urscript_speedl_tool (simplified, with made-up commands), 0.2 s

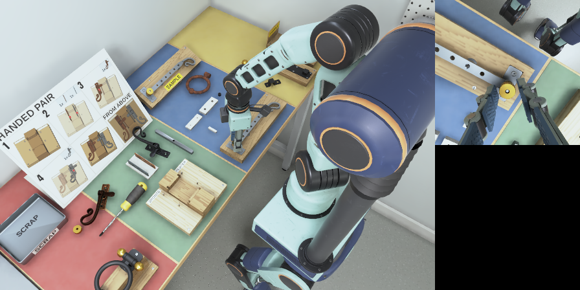R 55 982 666, 0 100 -1, 17 -1 -98, 34. Base. Camera 1045, 0 83 55, 100 1 0

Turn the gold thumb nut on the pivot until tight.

speedl(in_tool([0.000, 0.000, -0.065, 0.00, 0.00, 0.00]), a=5)
rq_move(193)
set_base([0.000, 0.000, 0.00])
